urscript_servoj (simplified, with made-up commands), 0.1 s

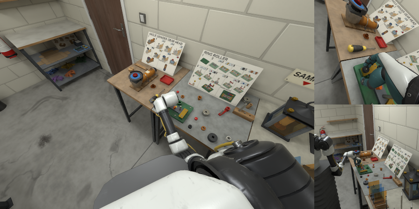R joints 10 0 97 -11 -71 18, 503 -259 54, 1 1 -100, 95 -30 1, 39, tips 15 23 124, 25 75 126, 7 80 127, -10 40 66, -21 39 59. Torso joints 456. Base. Head -22 52. Camera 63 -30 701, 57 -23 -79, -38 -93 0
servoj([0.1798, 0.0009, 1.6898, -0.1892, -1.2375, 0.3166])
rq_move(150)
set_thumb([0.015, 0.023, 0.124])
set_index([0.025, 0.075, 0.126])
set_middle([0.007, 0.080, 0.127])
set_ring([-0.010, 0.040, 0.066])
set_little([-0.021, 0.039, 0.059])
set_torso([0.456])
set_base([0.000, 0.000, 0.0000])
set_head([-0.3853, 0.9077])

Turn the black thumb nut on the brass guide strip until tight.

servoj([0.1885, 0.0564, 1.6703, -0.1434, -1.2431, 0.3272])
rq_move(178)
set_index([0.023, 0.070, 0.125])
set_middle([0.006, 0.064, 0.123])
set_ring([-0.010, 0.041, 0.066])
set_base([0.000, 0.000, -0.0010])
